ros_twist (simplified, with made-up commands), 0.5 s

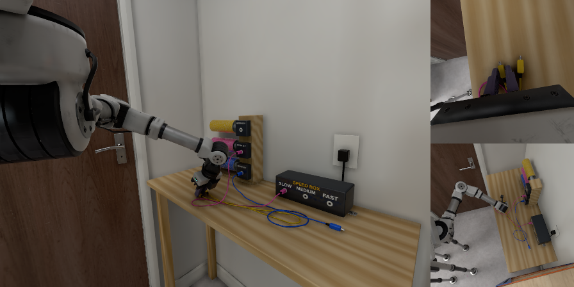R 727 196 18, 10 56 -82, 99 -16 1, 15. Base. Camera 190 -326 345, 77 62 -16, 62 -78 -4

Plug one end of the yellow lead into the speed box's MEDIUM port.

twist: {linear: {x: -0.014, y: -0.010, z: 0.028}, angular: {x: 0.00, y: 0.00, z: 0.00}}
gripper: {position: 0.000}
cmd_vel: {linear: {x: 0.000, y: 0.000}, angular: {z: 0.000}}
